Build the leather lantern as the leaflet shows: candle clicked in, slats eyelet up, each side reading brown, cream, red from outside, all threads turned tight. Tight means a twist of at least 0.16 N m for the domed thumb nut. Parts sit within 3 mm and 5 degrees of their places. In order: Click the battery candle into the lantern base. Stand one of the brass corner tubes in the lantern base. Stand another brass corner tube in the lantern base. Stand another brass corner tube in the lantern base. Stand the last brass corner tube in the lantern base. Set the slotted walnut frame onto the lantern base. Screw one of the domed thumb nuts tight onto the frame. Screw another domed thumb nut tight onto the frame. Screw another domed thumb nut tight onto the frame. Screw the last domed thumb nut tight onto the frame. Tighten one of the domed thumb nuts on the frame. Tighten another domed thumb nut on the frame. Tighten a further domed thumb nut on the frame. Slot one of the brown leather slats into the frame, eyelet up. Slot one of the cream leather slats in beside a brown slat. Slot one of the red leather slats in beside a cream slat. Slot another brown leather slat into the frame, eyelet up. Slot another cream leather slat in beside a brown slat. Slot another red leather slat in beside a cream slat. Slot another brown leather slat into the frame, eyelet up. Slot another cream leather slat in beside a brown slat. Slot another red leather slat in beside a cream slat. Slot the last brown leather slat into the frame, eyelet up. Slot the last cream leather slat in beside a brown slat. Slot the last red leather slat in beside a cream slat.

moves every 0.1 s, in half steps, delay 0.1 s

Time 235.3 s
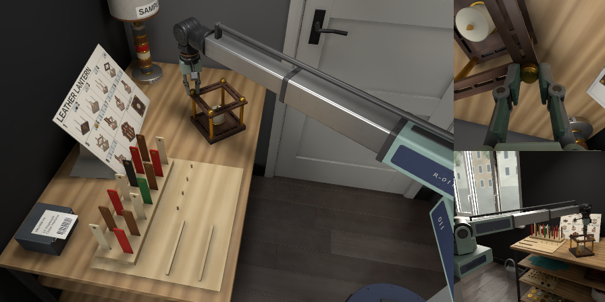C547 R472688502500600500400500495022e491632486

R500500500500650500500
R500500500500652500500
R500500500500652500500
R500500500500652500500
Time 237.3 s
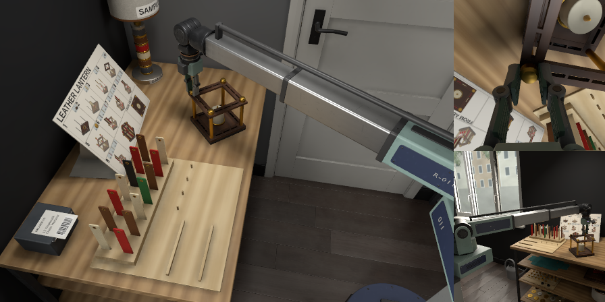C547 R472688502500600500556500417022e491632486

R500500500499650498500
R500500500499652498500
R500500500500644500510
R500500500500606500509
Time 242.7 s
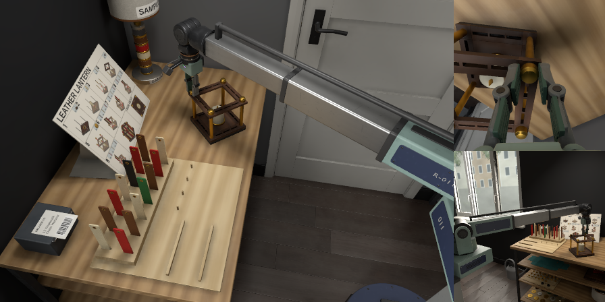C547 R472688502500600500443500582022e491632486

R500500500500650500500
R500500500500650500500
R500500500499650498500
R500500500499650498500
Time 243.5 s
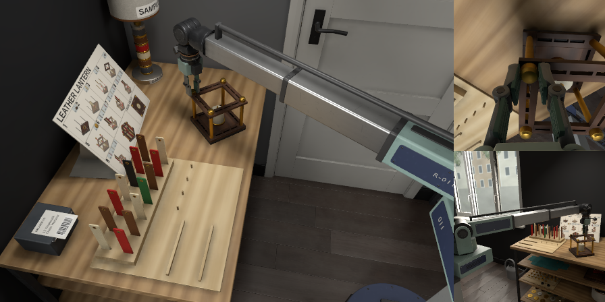C547 R472688502500600500584500555022e491632486

hold
hold
hold
R500500500500546500500
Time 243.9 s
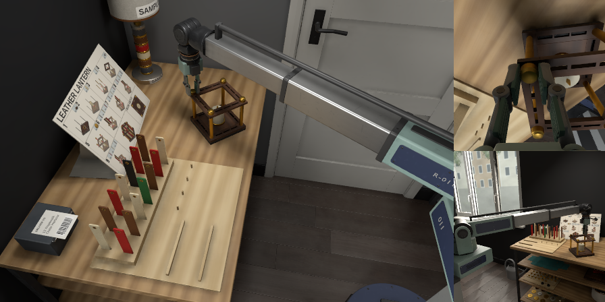C547 R472688502500600500589500546022e491632486

R500500500500590500500
R500500500500626500500
R500500500500630500500
R500500500500598500500
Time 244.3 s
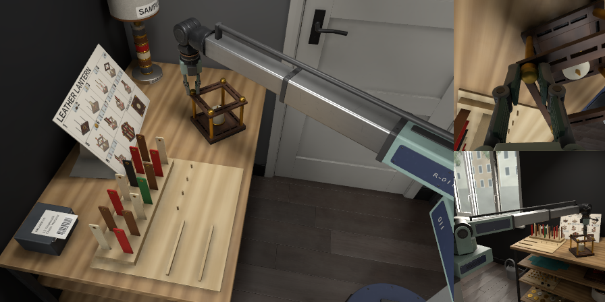C547 R472688502500600500599500512022e491632486

R500500500500558500500
hold
hold
hold
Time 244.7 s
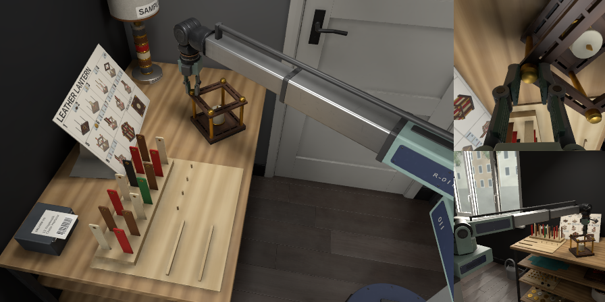C547 R472688502500600500595500470022e491632486

hold
R500500500500546500500
R500500500500590500500
R500500500500626500500
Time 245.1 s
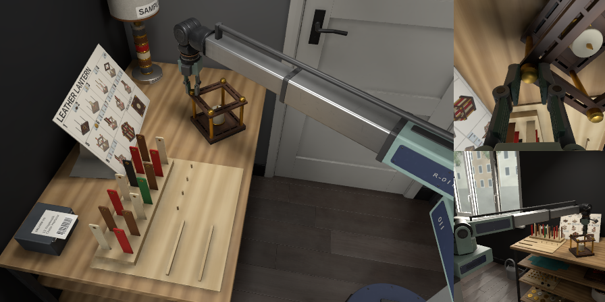C547 R472688502500600500592500460022e491632486

R500500500500630500500
R500500500500600500500
hold
hold
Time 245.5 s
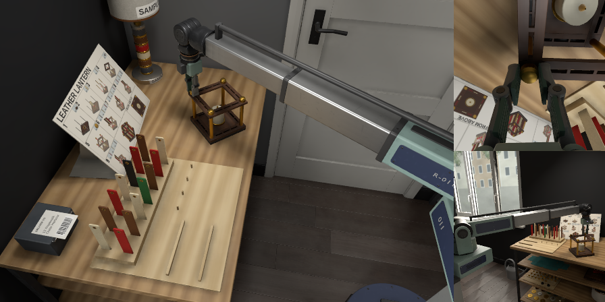C547 R472688502500600500554500416022e491632486

hold
hold
hold
R500500500500504500511
hold
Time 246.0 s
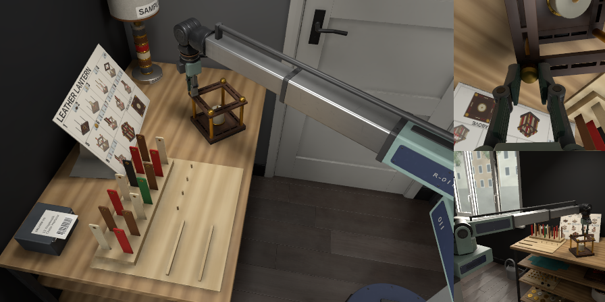C547 R472688502500600500546500411021e491632486

hold
hold
hold
hold
hold
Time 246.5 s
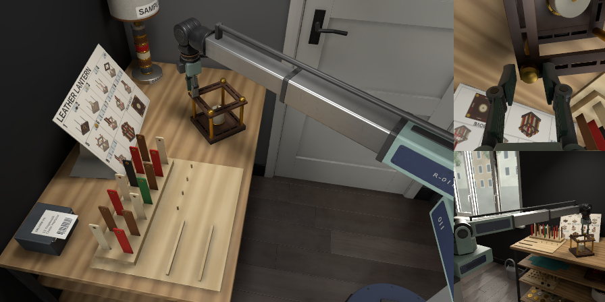C547 R472688502500600500545500410033e491632486

hold
R500476500
R501454502500496500500
R512440507500484500500
R521442515500468500500
R529458519500458500500
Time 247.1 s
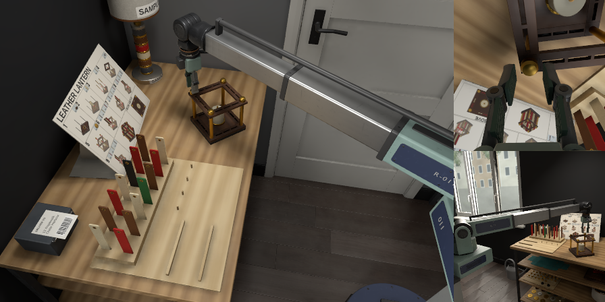C547 R473681503500600500548500413033e492625486

R533474522500452500500
R535488520500450500500
R536496522500450500500
R536498522500450500500
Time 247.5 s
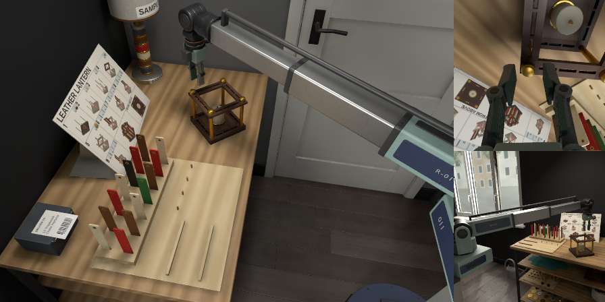C547 R478677506500600500570500428033e497622489

R534500523500450500500
R534500523500450500500
R534500523500448500500
R536500522500450500500
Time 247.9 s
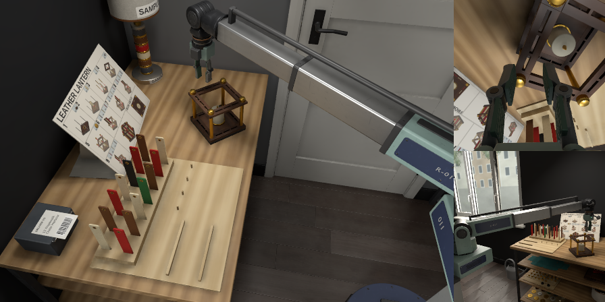C547 R483677509500600500587500450033e502622493

R536500522500450500500
R536500522500450500500
R534500523500448500500
R534500523502450499500
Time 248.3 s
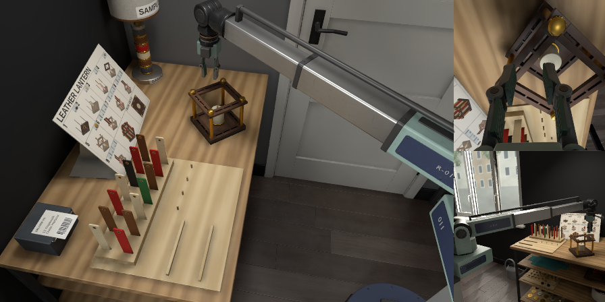C547 R489677513500600500596500473033e506622495

R536502522502450499500
R536504522500450500500
R535510520500450500500
R533526522500450500500
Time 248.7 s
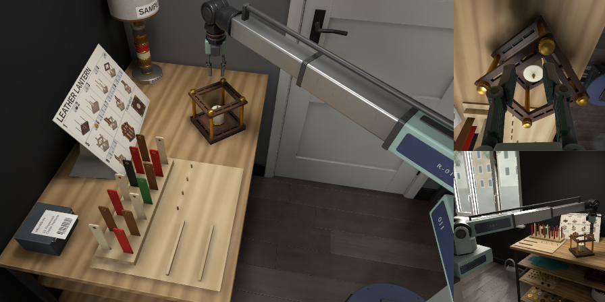C547 R494677516500600500600500501033e511622498

R529542519500454500500
R521556515500468500500
R513558508
R504544502
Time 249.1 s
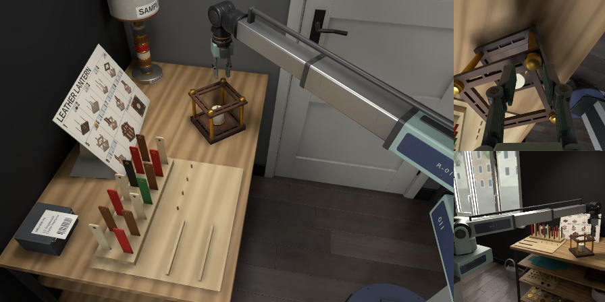C547 R499682519500600500596500526033e516627501

hold
hold
hold
hold
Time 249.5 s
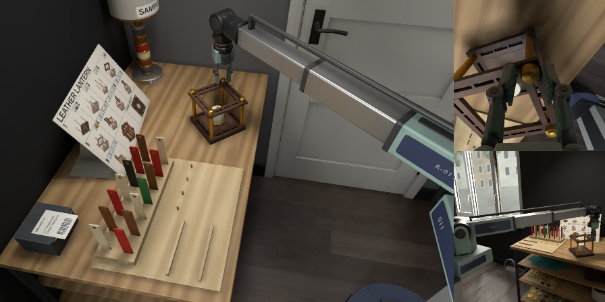C547 R500688520500600500596500529033e516632501

R500500500500500500479
hold
hold
hold
